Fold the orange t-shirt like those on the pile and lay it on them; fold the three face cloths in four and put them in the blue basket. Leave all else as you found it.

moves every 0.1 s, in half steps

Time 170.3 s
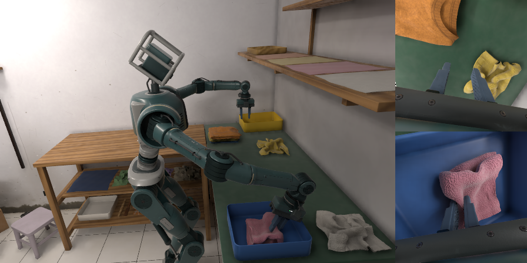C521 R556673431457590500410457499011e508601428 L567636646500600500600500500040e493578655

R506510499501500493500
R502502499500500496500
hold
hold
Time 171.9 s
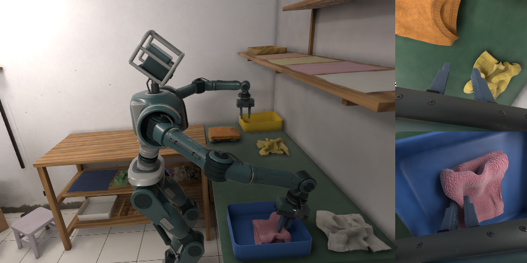C521 R564674430470595500405470499011e508600427 L567636646500600500600500500040e493578655

hold
hold
hold
R502502499500500500510
R502504499500500500516
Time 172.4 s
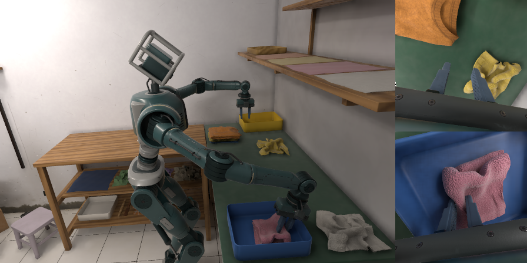C521 R564674430471596500404471499022e508601428 L567636646500600500600500500040e493578655

R504502500499500498500
R507500501500500496510
R512498501500500491500
R513496498499500489500
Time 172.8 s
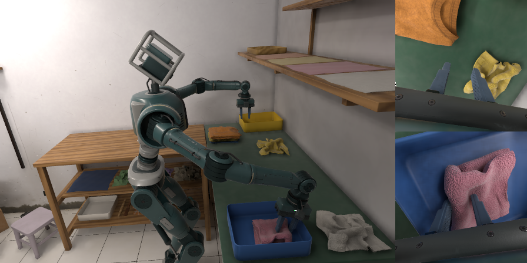C521 R566674430475597500403475500037e508601427 L567636646500600500600500500040e493578655

R513496498499500489500
R513494500501500488500
R514488502501500488500
R513482500501500488500
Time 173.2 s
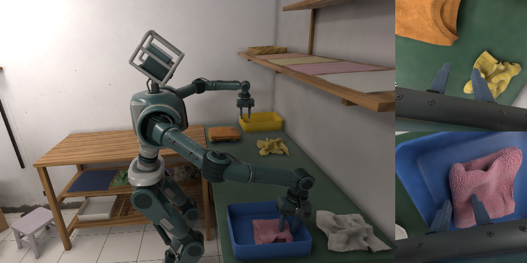C521 R569672431483599500401483499036e506599425 L567636646500600500600500500040e493578655

R509474500500500487500
R506464499500500487500
R504452498500500487500
R502446499500500487500
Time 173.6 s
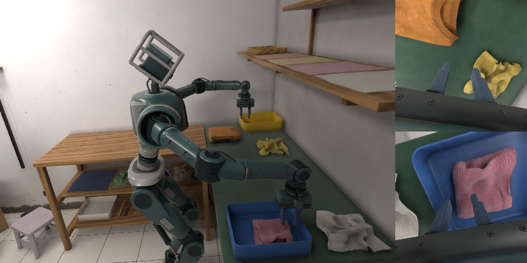C521 R570663430493600500400493499036e501596420 L567636646500600500600500500040e493578655

R498444501500500487500
R496444500499500489500
R493444499499500494500
R489444501
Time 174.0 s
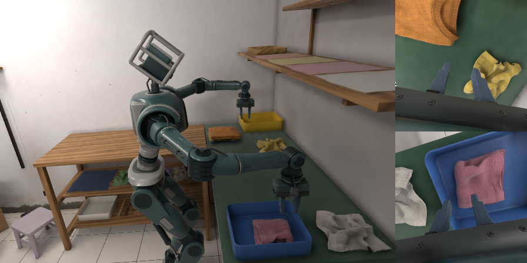C521 R569651430501600500400501499036e495591416 L567636646500600500600500500040e493578655

R486454502
R485464501
R491480500
R497494499
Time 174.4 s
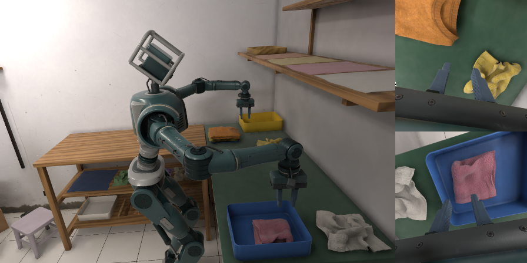C521 R566644430500600500400500499036e493589414 L567636646500600500600500500040e493578655

hold
hold
hold
R496512500
R494526501
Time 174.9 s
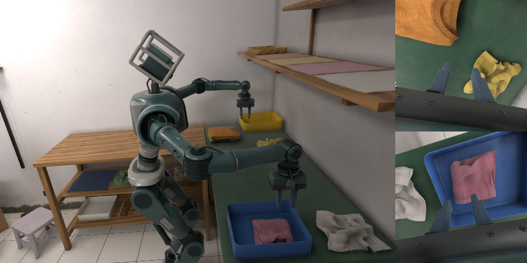C521 R566646430500600500400500499036e492589414 L567636646500600500600500500040e493578655

R491540500
R487548500
R487552500
R487552500
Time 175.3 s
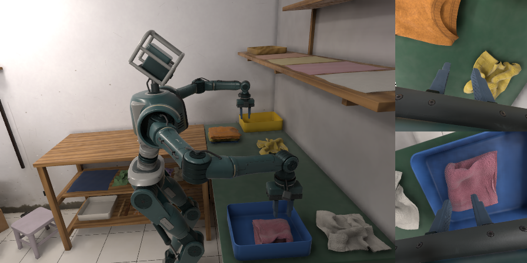C521 R564655430500600500400500499036e491592413 L567636646500600500600500500040e493578655

R485552501
R487550500
R488542499
R491532500
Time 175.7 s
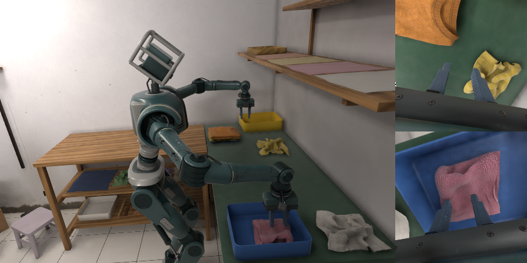C521 R561667430500600500400500499036e489594413 L567636646500600500600500500040e493578655

R496516500e502496499
hold
hold
hold
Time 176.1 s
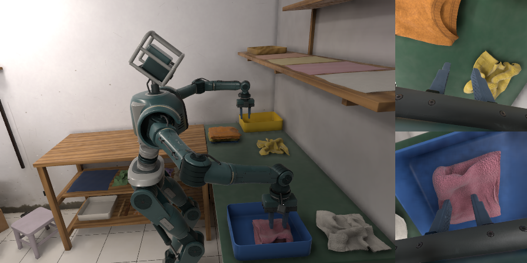C521 R560668430500600500400500499036e489594413 L567636646500600500600500500040e493578655

hold
R500506500
R500510500
R500512500
R500510500
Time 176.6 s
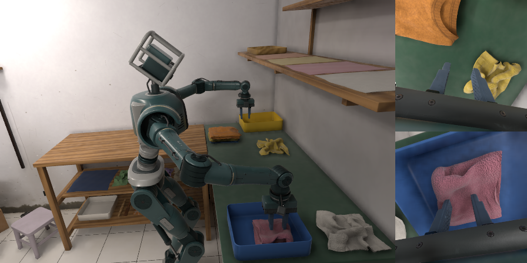C521 R560670430500600500400500499036e490594413 L567636646500600500600500500040e493578655

R500512500
R500512500
R500512500
R500512500
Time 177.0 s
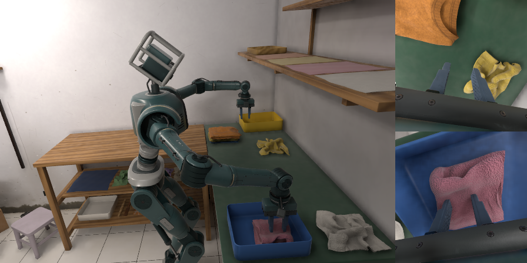C521 R560672430500600500400500499036e490595413 L567636646500600500600500500040e493578655

R500512500
R501510502
R501510502
R500512500
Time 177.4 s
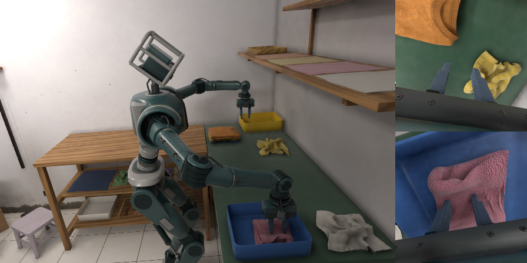C521 R560675431500600500400500499037e491596413 L567636646500600500600500500040e493578655

R500514500501500502500
R500496500
R500494500500500500500
hold
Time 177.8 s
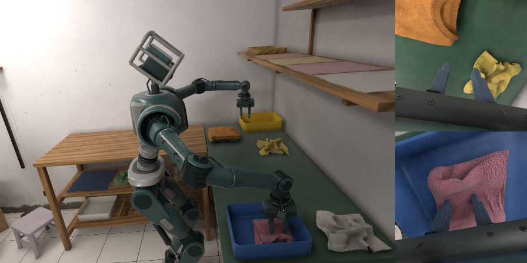C521 R561674431500600500400500499036e491596414 L567636646500600500600500500040e493578655

hold
hold
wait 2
R504502500
R509502500
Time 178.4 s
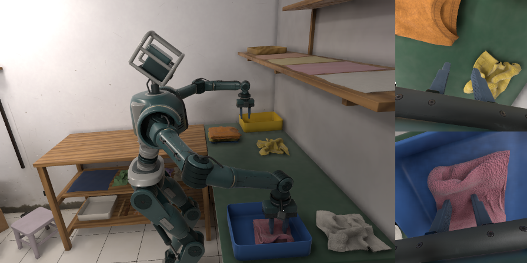C521 R561675431500600500400500500036e491596414 L567636646500600500600500500040e493578655

R511500499
R511500499
R513502498
R512502501
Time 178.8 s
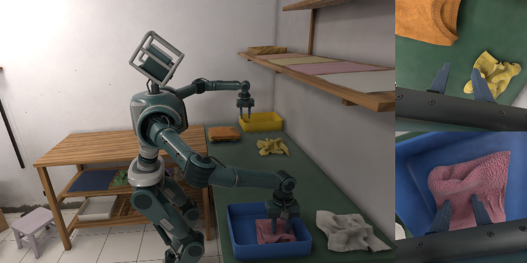C521 R563675430500600500400500500036e493597415 L567636646500600500600500500040e493578655

R511502499
R511502499
R511502499
R511502499
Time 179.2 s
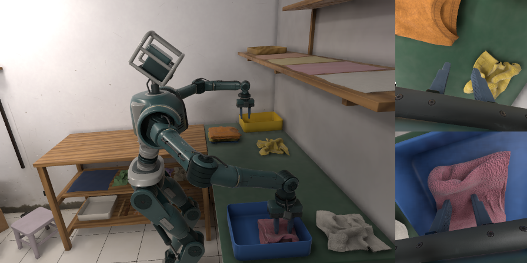C521 R566675430500600500400500500036e495597416 L567636646500600500600500500040e493578655

R511502499501500502500
R511502499
R511502499
R507502501
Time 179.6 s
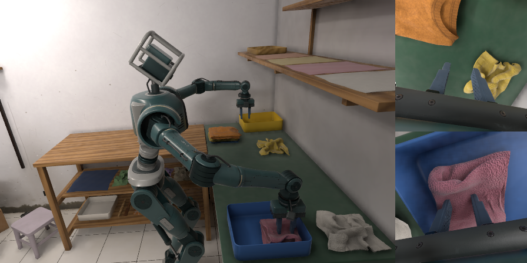C521 R568675430499600500400499500036e497598418 L567636646500600500600500500040e493578655

hold
hold
R500486500
R503470501499500498500
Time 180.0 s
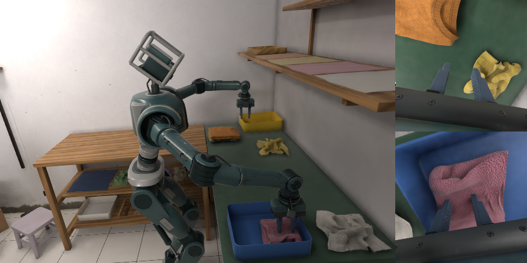C521 R568672430499600500400499499036e497597418 L567636646500600500600500500040e493578655

R503454505
R499446512
R496444524
R494448534500500500503
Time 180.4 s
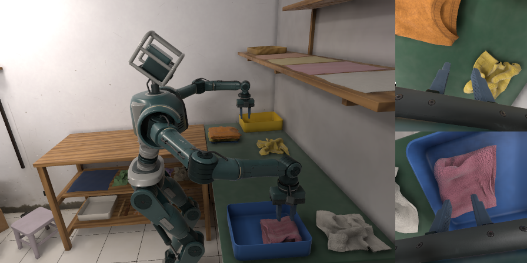C521 R567661434500600500400500499037e495594416 L567636646500600500600500500040e493578655

R493452541
R494454543
R495460545
R497466550
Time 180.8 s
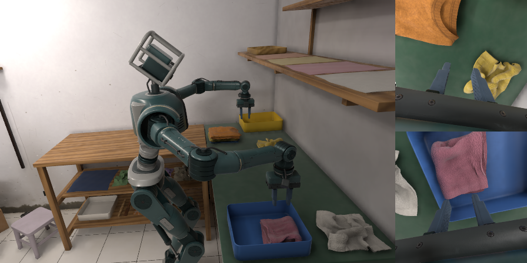C521 R566652444500600500400500499039e496591416 L567636646500600500600500500040e493578655

R498474556
R498480561
R499484563
R501484562
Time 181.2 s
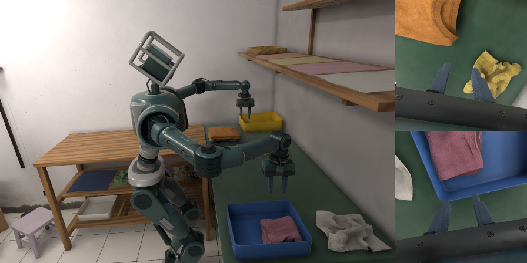C521 R566647457500600500400500499039e500591419 L567636646500600500600500500040e493578655

R501484562
R500484560
R500486551
R500490538e518494516
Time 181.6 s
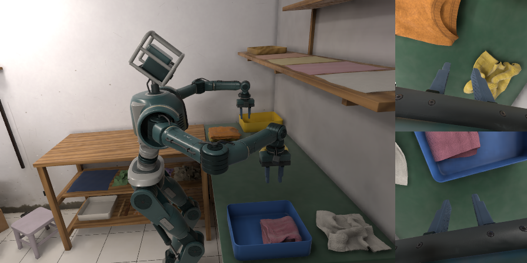C521 R566644469500600500400500499039e505591423 L567636646500600500600500500040e493578655

R501496520e511490508
Re504496503
R500500500
hold
B501500501
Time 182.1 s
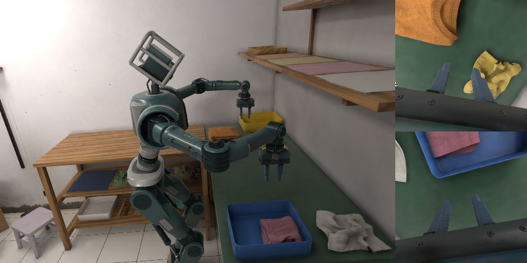C521 R566643470500600500400500499039e506590424 L567635646500600500600500500040e493578655

B508503506
B522508515
B537513524
B547516531
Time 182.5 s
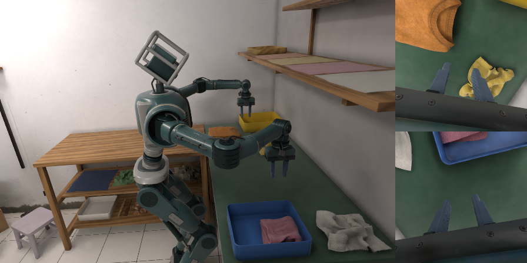C521 R576643479500600500400500495039e519590430 L571635655500600500600500504040e497578661

B551517535
B548517533
B539514527
B527510519
